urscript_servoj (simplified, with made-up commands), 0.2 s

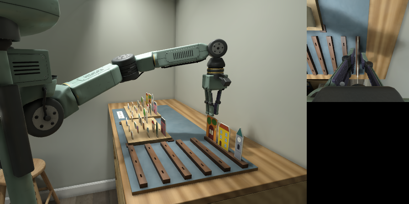R joints 5 109 89 64 74 99 65, 716 -383 154, 0 0 -100, 71 -70 0, 16. Torso joints 618. Base. Camera -54 -545 369, 84 49 -23, 50 -87 -1
servoj([0.0795, 1.8968, 1.5475, 1.1139, 1.2862, 1.7303, 1.1280])
rq_move(221)
set_torso([0.618])
set_base([0.000, 0.000, 0.0000])

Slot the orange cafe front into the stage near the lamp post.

servoj([0.0787, 1.8935, 1.5486, 1.1135, 1.2877, 1.7296, 1.1383])
